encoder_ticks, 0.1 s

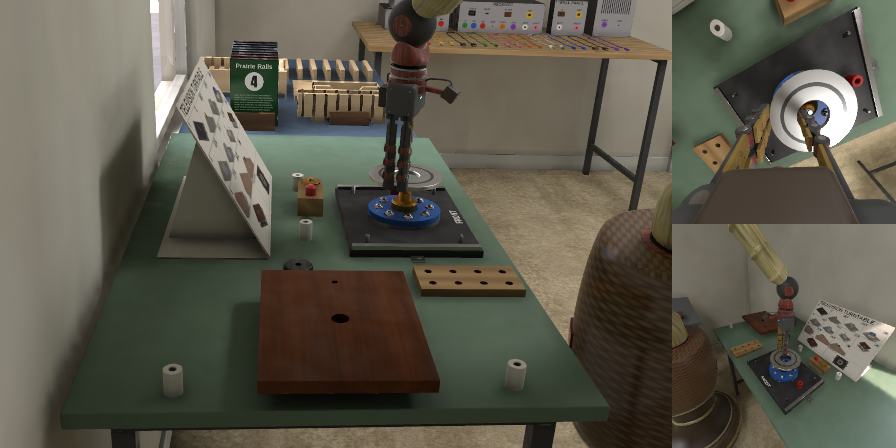R joints 17 9 32 97 -3 40 -11, 535 -162 114, 1 -4 -100, -7 -100 4, 44. Torso joints 181. Base. Camera 302 1187 577, 23 -89 -38, -96 -27 4
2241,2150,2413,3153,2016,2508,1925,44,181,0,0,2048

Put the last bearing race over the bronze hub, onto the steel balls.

2236,2164,2427,3153,2010,2481,1936,36,181,0,0,2048
